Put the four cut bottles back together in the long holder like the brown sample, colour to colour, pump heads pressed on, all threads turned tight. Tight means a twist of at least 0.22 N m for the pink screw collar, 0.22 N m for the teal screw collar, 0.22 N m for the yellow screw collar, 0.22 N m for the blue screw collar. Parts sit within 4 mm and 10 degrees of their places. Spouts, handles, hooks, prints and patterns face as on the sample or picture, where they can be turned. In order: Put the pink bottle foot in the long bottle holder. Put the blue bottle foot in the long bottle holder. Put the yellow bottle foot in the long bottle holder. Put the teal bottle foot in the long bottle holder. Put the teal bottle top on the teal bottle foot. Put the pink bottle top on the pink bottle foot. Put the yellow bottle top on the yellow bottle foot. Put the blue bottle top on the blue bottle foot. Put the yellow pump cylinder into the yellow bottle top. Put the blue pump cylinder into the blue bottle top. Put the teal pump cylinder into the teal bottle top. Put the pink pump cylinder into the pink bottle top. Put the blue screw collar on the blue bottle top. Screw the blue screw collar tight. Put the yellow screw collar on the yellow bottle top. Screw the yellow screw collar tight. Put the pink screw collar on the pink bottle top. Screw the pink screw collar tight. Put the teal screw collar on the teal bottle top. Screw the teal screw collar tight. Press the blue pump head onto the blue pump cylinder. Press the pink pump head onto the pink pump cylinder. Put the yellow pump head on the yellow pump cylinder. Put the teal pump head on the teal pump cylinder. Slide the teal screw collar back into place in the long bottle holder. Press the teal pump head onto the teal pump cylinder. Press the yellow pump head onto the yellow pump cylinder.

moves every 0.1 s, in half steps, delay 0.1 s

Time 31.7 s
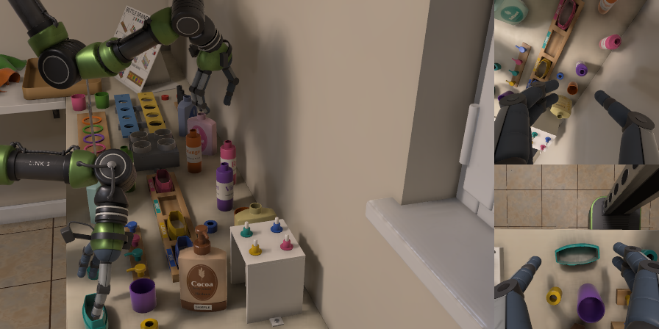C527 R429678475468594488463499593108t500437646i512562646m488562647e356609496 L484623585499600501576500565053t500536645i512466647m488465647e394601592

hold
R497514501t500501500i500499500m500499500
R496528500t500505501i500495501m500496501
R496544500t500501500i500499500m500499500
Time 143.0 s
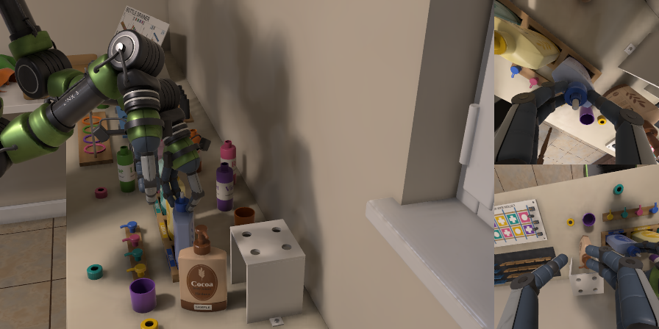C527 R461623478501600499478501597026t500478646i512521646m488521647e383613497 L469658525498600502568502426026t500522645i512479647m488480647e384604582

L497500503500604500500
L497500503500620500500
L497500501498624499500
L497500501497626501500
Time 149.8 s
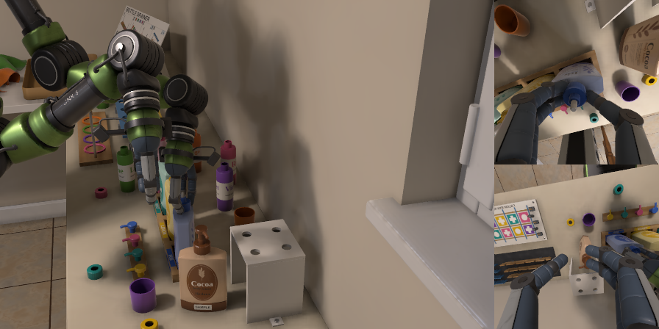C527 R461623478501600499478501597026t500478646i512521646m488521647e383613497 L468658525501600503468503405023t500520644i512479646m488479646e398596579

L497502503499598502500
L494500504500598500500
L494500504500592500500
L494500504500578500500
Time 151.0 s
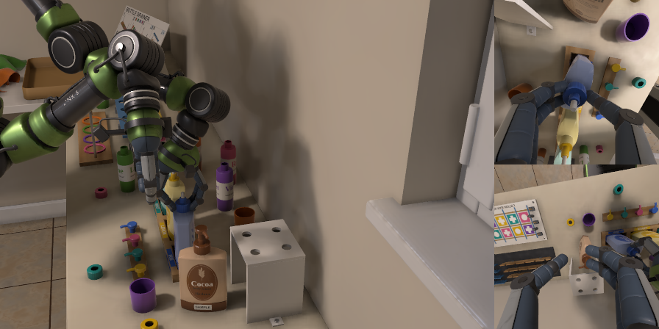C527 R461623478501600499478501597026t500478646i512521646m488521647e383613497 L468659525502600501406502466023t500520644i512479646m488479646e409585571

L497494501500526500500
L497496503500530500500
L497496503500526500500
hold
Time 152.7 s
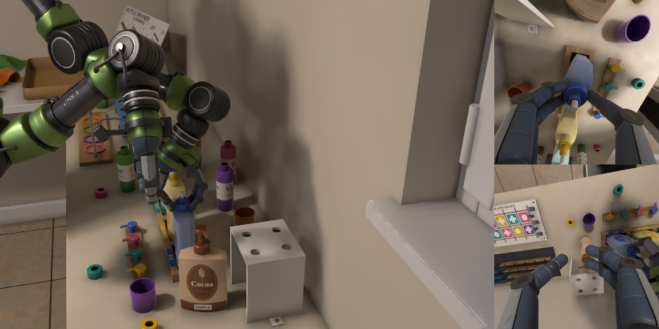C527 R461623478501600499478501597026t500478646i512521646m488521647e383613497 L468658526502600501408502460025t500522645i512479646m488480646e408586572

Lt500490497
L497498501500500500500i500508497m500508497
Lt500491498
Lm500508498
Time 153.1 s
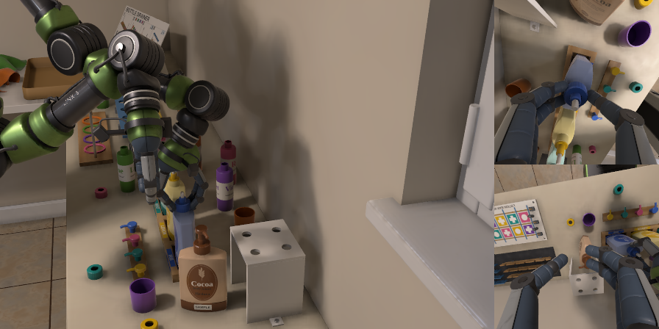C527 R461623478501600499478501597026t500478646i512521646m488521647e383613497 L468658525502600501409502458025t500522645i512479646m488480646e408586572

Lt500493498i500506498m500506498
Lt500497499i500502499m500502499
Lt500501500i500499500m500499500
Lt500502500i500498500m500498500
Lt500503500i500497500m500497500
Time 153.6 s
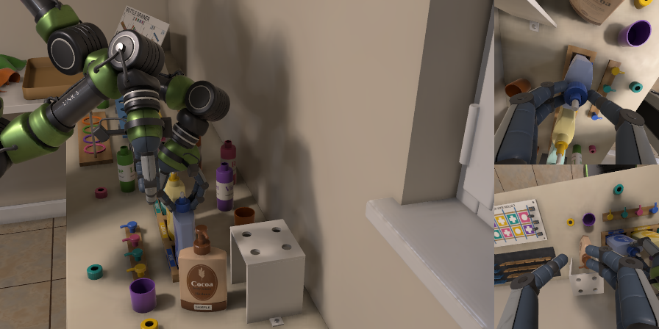C527 R461623478501600499478501597026t500478646i512521646m488521647e383613497 L468658525502600501409502458028t500523645i512478646m488478646e408586572

Lt500504500i500496500m500496500
Lt500505500i500495500m500494500
hold
hold
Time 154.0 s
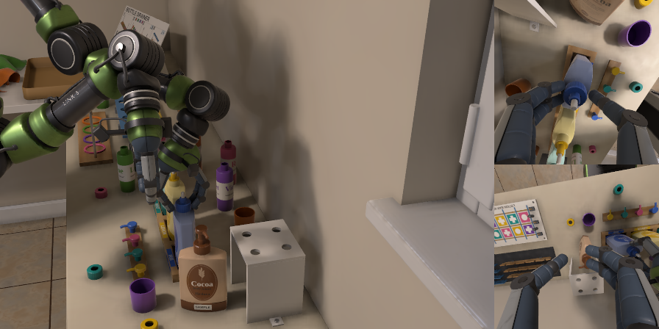C527 R461623478501600499478501597026t500478646i512521646m488521647e383613497 L468658525502600501409502458038t500528645i512473646m488473646e408586572

Lt500501500
hold
Li500499500
L497496501
L497488501500498500500
L497476503500494500500
L495458502500490500500
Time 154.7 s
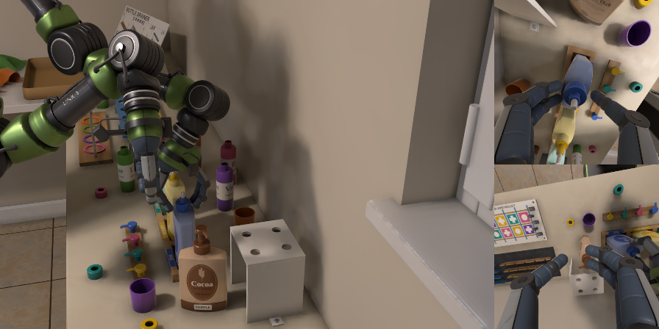C527 R461623478501600499478501597026t500478646i512521646m488521647e383613497 L468658525502600501409502458041t500530645i512471646m488471646e408586572

L495444502498488499500
L496436500493486491500
L497436503487486484500
L494446504483486478500
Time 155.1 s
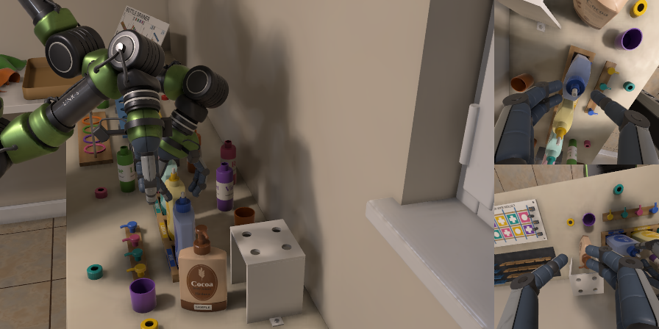C527 R461623478501600500478501597026t500478646i512521646m488521647e383613497 L468648525504600499413503451041t500530645i512471646m488471646e403591575

L494456504481486476500
L494470504484488479500
L495482502490492486500
hold
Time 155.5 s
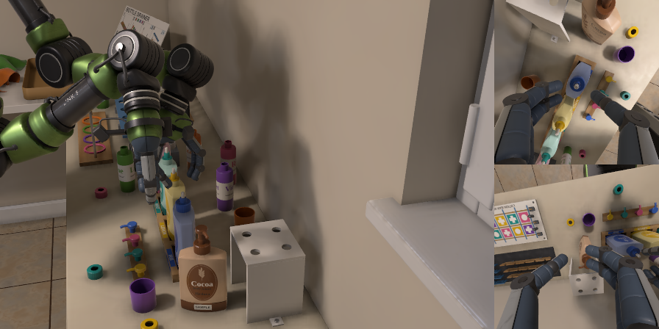C527 R461623478501600500478501597026t500478646i512521646m488521647e383613497 L468642525516598491417509445041t500530645i512471646m488471646e397597579

hold
hold
hold
L497498503
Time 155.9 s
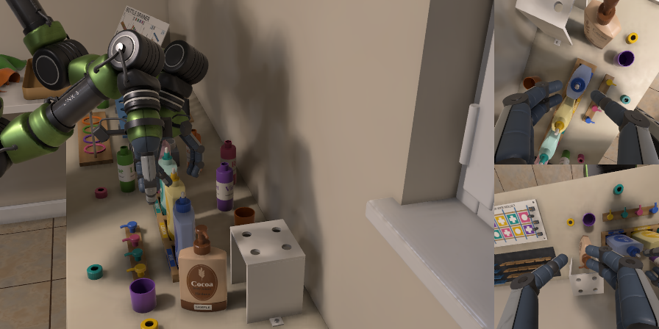C527 R461623477501600500478501597026t500478646i512521646m488521647e383613497 L468641525519598489418510443041t500530645i512471646m488471646e395598580

L497498503 B498500500
B491498500
B477495499
R492496499500500500500 B462492499
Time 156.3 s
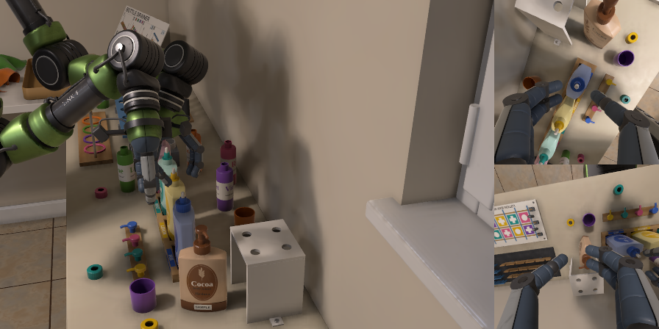C527 R460623477501600499478501597026t500478646i512521646m488521647e381613496 L467641525519598489418510443041t500530645i512471646m488471646e394598580

B450490499
B445489498
B445489498
B452491498
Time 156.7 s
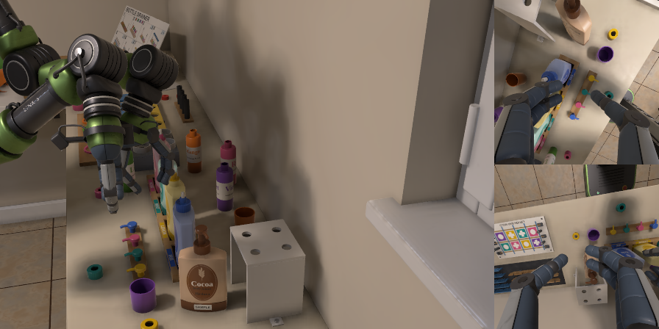C527 R439623466501600500478501598026t500478646i512521646m488521647e359613485 L446640514520597489418510444041t500530645i512471646m488471646e372598568

B464493499
L514504509497500501500 B480496500
R514504509
hold
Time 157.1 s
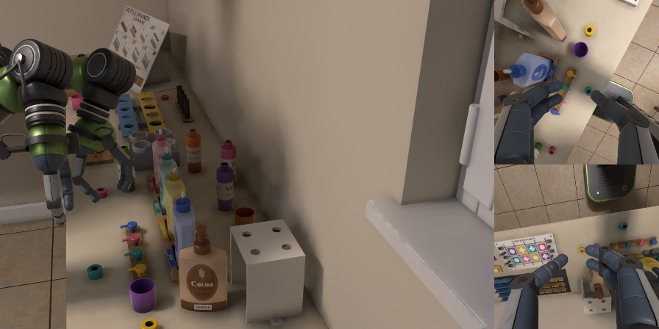C527 R426622459501600500478501598026t500478646i512521646m488521647e350613480 L434640507520597489418510444041t500530645i512471646m488471646e363598563

hold
hold
hold
hold
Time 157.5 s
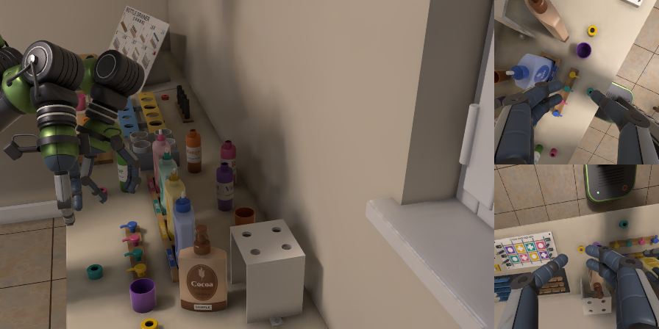C527 R430623461500600499478501598026t500478646i512521646m488521647e350613480 L437641509519597488418509444041t500530645i512471646m488471646e363598563

hold
hold
hold
hold
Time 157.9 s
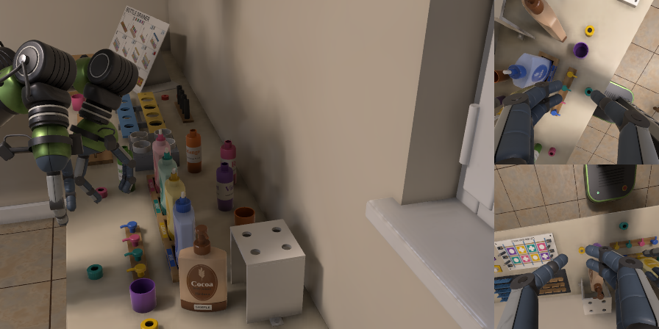C527 R427623460501600500478501598026t500478646i512521646m488521647e350613480 L435640507520597489418510444041t500530645i512471646m488471646e363598563

hold
hold
R503514503500494500500t500495500i500504500m500504500 L496484509500496500500t500505500i500495500m500495500
R515532506500486500500t500487500i500512500m500512500 L500476523502488501500
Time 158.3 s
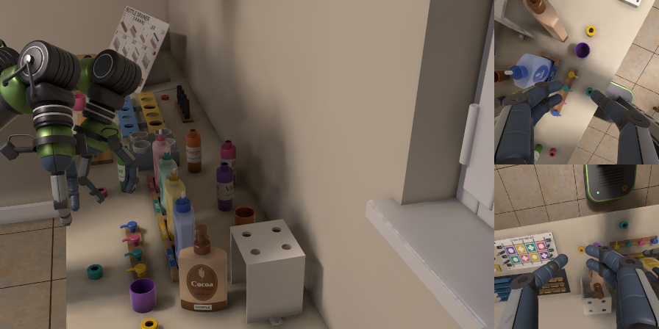C527 R428623460501600499478501598026t500478646i512521646m488521647e350613480 L436641508519597488418510444042t500530645i512471646m488471646e363598563

R529554509500474500500i500512500m500512500 L508492552504472501500
R536566511500464500500t500492500 L512520581505456504500t500502500
R538576512502458501500 L512546605505444504500
R540580513503454499500 L507556618505438504500
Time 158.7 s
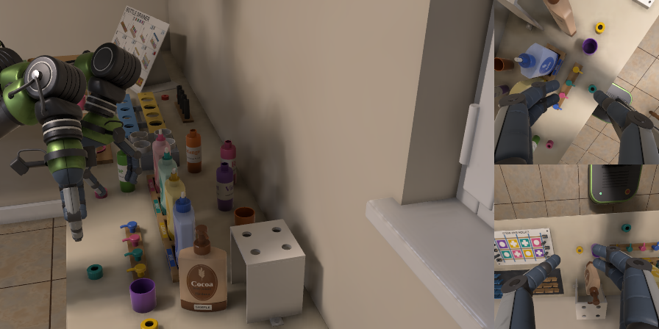C527 R434632461500600500463500593051t500466646i512533647m488533647e348613480 L438641517519598494429510430051t500534645i512467646m488467646e360601568

R539582510503452499500 L499558621505434504500
R541584511501452498500 L493558621505434504500
R541584511501452498500 L487556621504432506500
R541584511501452498500 L480556621504432506500
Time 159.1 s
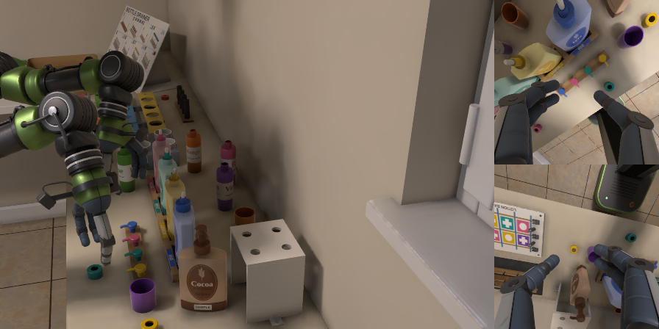C527 R441647463499600501439499579052t500465646i512534646m488534647e347613480 L438651538517598504460510409051t500535645i512466646m488467646e352606577

R541584511501452498500 L474554621502428505500
R541584511500452500500 L466554620502428505500
R541584511500452500500 L460550619500426504500
R541584511500452500500 L451550619499424504500
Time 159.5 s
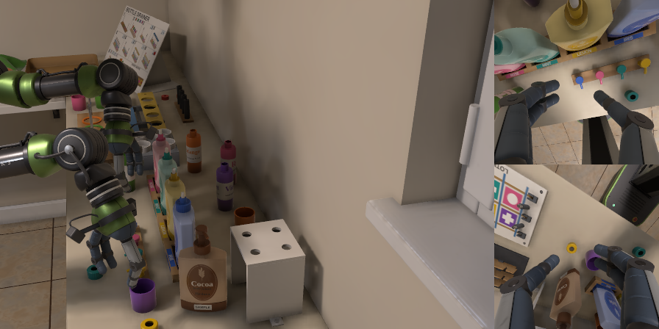C527 R448662465498600501419498559052t500465646i512534646m488534647e349613480 L434660559510599511501511401051t500535645i512466646m488467646e341610583

R536582513501454498500 L443548613496422505500
R530578516501458498500 L437546611496420505500
R521570518501472498500 L430542606495420502500
R514558520 L425540602495418502500
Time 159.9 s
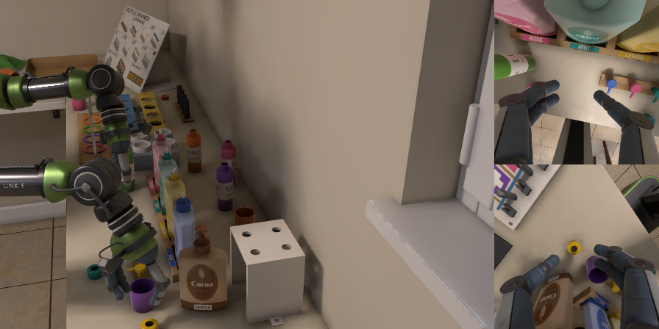C527 R454674467498600501407498538052t500465646i512534646m488534647e353612480 L426668576502599511540509409051t500535645i512466646m488467646e331612586

R507536515 L419536596494418500500
L418532589492418499500
L419528579491422496500
L427526564491428497500
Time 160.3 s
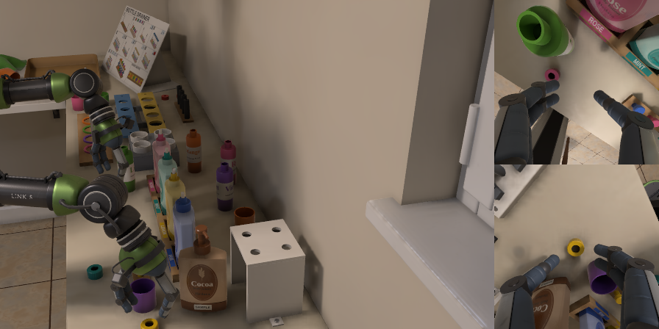C527 R456682469498600500405498532052t500465646i512534646m488534647e355612480 L413674593497600506578506438051t500535645i512466646m488467646e315613586

L447534544495450496500
R498500499 L470542523499472497500
L486534508
hold
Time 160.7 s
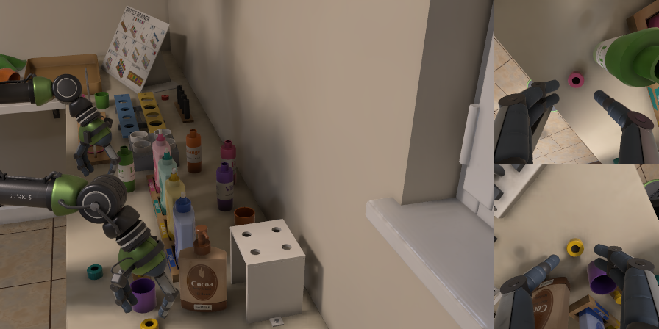C527 R456682469499600501405498532052t500465646i512534646m488534647e355612480 L403680602498600501594502467051t500535645i512466646m488467646e305612582

hold
L498500499500500500500
hold
hold
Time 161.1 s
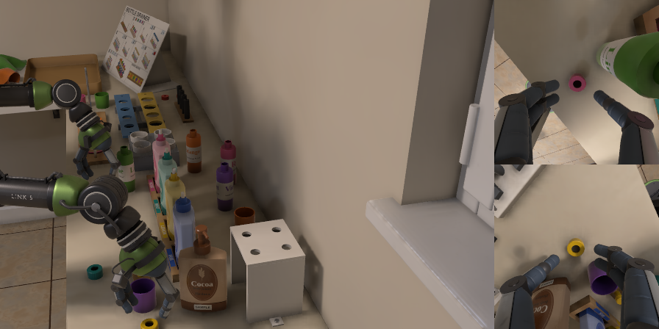C527 R456683469498600501405498532052t500465646i512534646m488534647e355612480 L402682602498600501595502468051t500535645i512466646m488467646e305612582

hold
hold
R501498498 L501500498
hold
hold
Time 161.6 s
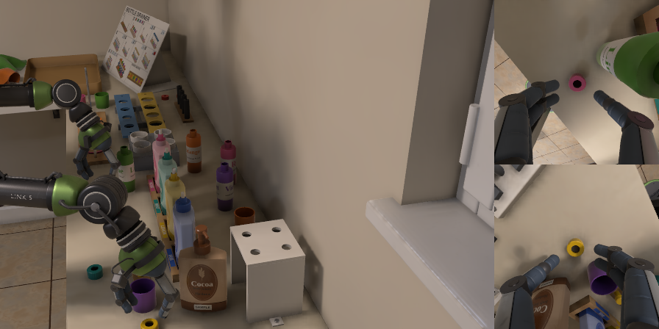C527 R456682469498600501405498532052t500465646i512534646m488534647e355612480 L403683602498600501595502468051t500535645i512466646m488467646e305612582

L500498500
hold
hold
R497514501500498500500t500501500i500499500m500499500
R499530502t500505499i500497500m500497500
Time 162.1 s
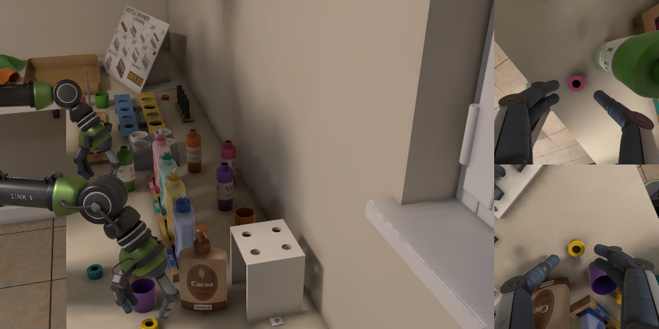C527 R456683469498600501405498532052t500465646i512534646m488534647e355612480 L403682602498600501595502468051t500535645i512466646m488467646e306612582

R499546502t500504500
R501550503t500502500i500498500
R499546502t500505499i500495499m500495499
R498536499t500502500i500499500m500499500
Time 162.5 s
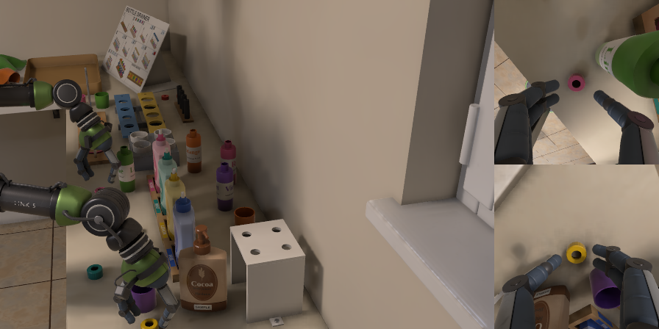C527 R457691470498600501405498531044t500470645i512530646m488531646e358612479 L403682602498600501595502468051t500535645i512466646m488467646e306612583

R496522499t500505499i500497499m500497499
Rt500498501i500500501m500500501
hold
hold
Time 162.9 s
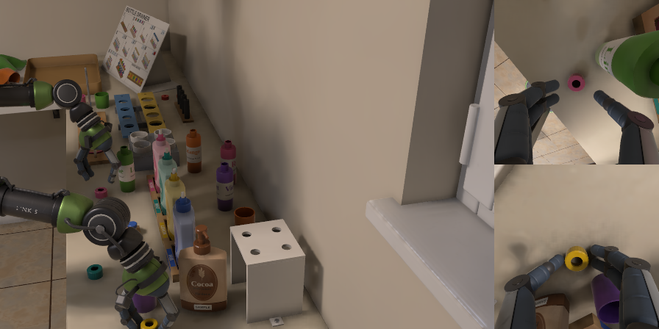C527 R457694469498600501405498531041t500471645i512529647m488529647e358612479 L403682602498600501595502468051t500535645i512466646m488467646e306612582

Rt500498500
Rt500504500i500495500m500495500
Rt500505500i500494500m500494500
Rt500505500i500494500m500494500
Rt500505500i500494500m500494500
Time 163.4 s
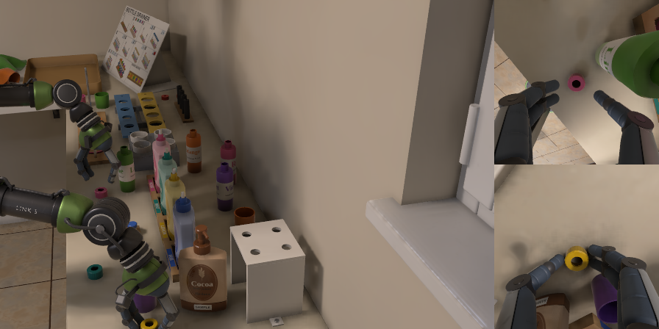C527 R457694469498600500405498531033t500474646i512524647m488524647e358612479 L403682602498600501595502468051t500535645i512466646m488467646e306612583

Rt500505500i500494500m500494500
Rt500505500i500494500m500494500
Rt500501499i500498499m500498499
Rt500505498i500497498m500496498
Rt500509497i500494498m500493498
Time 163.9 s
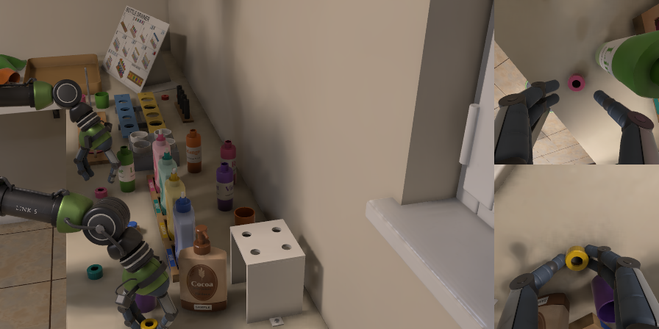C527 R457694469498600501405498531028t500476646i512520647m488521647e358612479 L403682602498600501595502468051t500535645i512466646m488467646e306612582

Rt500511497i500493498m500492498
hold
Ri500492498m500492497
hold
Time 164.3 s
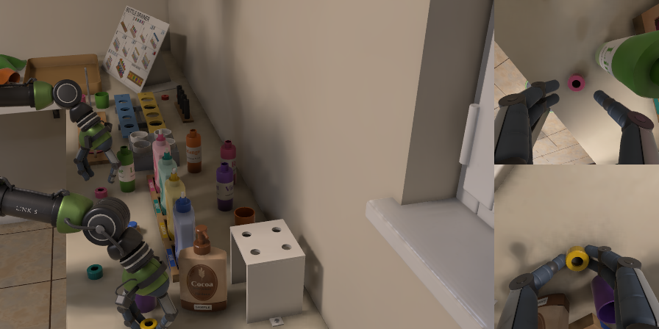C527 R457694469498600501405498531026t500478645i512520647m488520647e358612479 L403682602498600501595502468051t500535645i512466646m488467646e306612582

hold
R500496500
R499480502
R496460505500496500500
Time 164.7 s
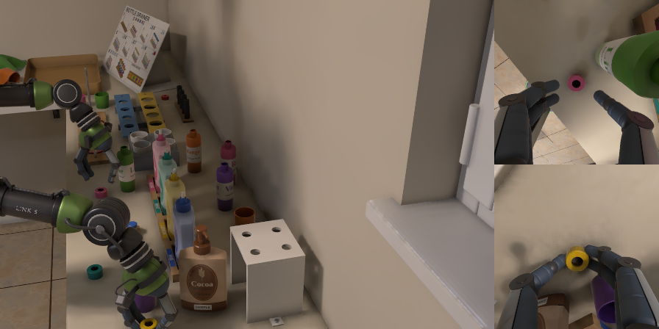C527 R457694469498600501405498531026t500478645i512520647m488520647e358612479 L403682602498600501595502468051t500535645i512466646m488467646e306612582

R490430515500490500500
R482410530500484500500
R474398552500478500500
R464400574500476500500
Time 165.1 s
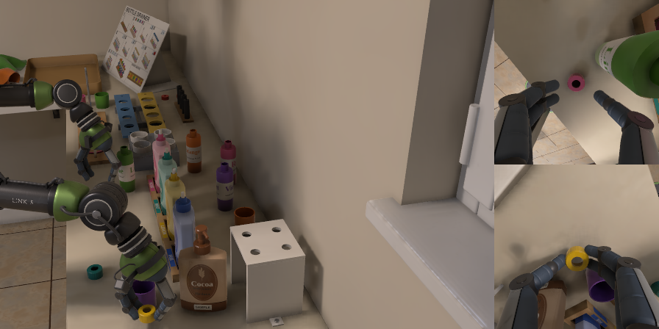C527 R456684472498600500404498527026t500478645i512520647m488520647e355612480 L403682602498600501595502468051t500535645i512466646m488467646e306612582

R455408592500474500500
R453420604502474501500
R456428612501474503500
R467432618501474503500
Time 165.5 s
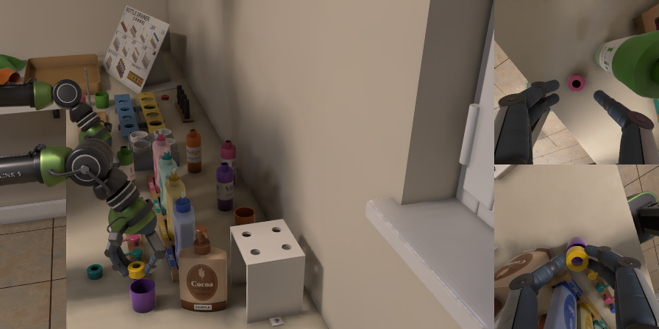C527 R449668486499600500401499513026t500478645i512520647m488520647e346613480 L403682602498600501595502468051t500535645i512466646m488467646e306612583

R480436621501474503500
R497438623502474501500
R513440625502474501500
R527440623502474501500
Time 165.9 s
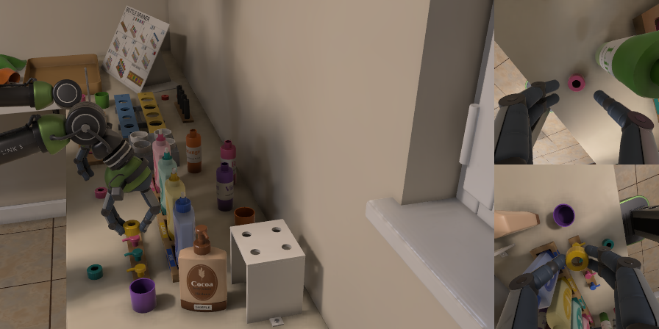C527 R445656509498600499400498495026t500478645i512520647m488520647e350613480 L403682602498600501595502468051t500535645i512466646m488467646e306612583

R538442621502474501500
R545446619500474500500
R550448619500474500500
R552452618502474501500
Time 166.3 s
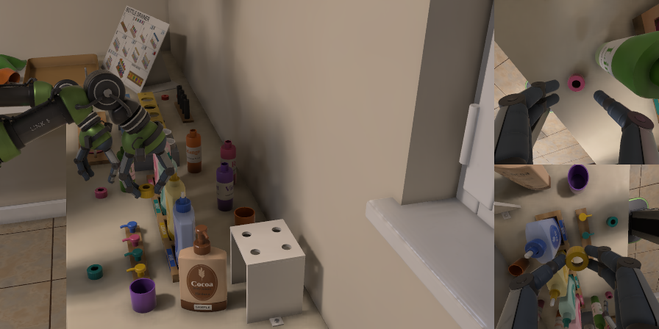C527 R452646530498600499402498480026t500478645i512520647m488520647e364611489 L403682602498600501595502468051t500535645i512466646m488467646e306612583

R549462614503476499500
R542476605503478499500
R523504581
R508526552500492500500
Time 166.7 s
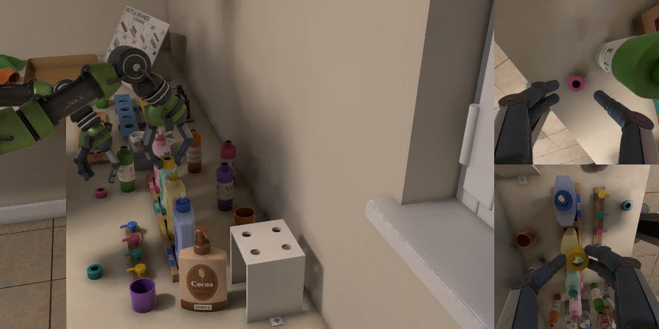C527 R461641549498600499406498466026t500478645i512520647m488520647e376607498 L403683602498600501595502468051t500535645i512466646m488467646e306612582

R497530525
hold
R496504499503500499500
R497500497
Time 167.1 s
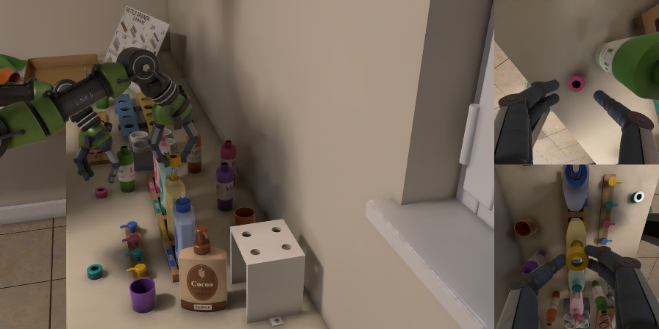C527 R461645554498600499407497464026t500478645i512520647m488520647e376606500 L403682602498600501595502468051t500535645i512466646m488467646e305612582

hold
hold
hold
R500508500498500499500
R501518498496500500500
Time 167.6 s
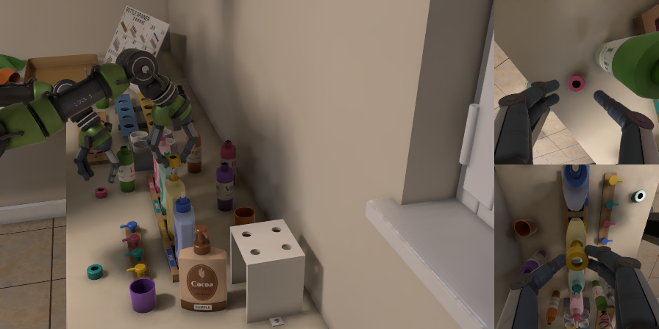C527 R461645554498600499407498464026t500478645i512520647m488520647e376606499 L403683602498600501595502468051t500535645i512466646m488467646e306612582

R501530498494500500500
R499536497
R498534499
R498528499
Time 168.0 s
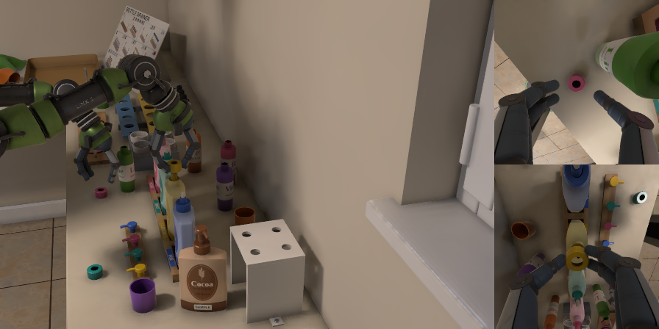C527 R461649554498600497407497464026t500478645i512520647m488520647e376606500 L403682602498600501595502468051t500535645i512466646m488467646e305612582

R498522499
R498518499500500500500
R496518499
R496516499
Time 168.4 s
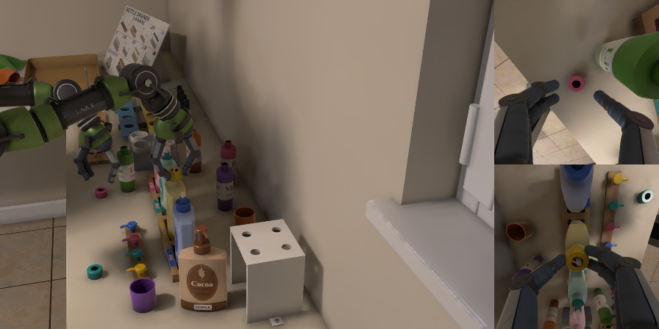C527 R461654554498600496407497464026t500478645i512520647m488520647e376606500 L403682602498600501595502468051t500535645i512466646m488467646e305612582

R498516499
R499514497
R499510497
hold
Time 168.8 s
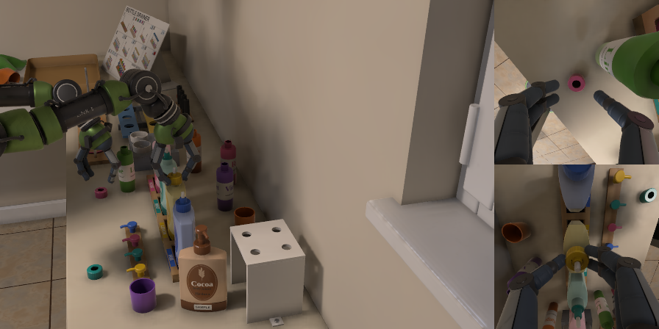C527 R461657554498600496407497464026t500478645i512520647m488520647e376606499 L403682602498600501595502468051t500535645i512466646m488467646e305612582

hold
hold
R499502497500522500500
R499502497500546500500t500510497i500491497
